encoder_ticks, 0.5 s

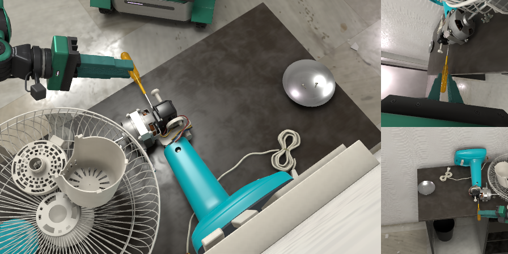R joints 24 81 58 53 -27 79 1, 977 144 36, -30 86 -41, 28 -34 -90, 17. Camera 1404 371 901, -34 -6 -94, -17 98 0
2324,2973,2703,2647,1740,2944,2063,17

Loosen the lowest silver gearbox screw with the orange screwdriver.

2322,3108,2873,2558,1828,3048,2063,8
